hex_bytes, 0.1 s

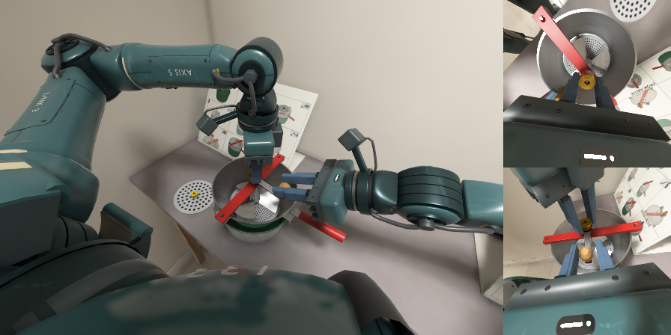R 66 286 237, -75 47 47, 53 -1 85, 31. L 9 285 275, 0 100 1, -6 -1 100, 29. Base. Camera 478, 0 70 71, 100 0 0

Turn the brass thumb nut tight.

800800800800800800B717FD7F48007FE7FEACAFFF800800800
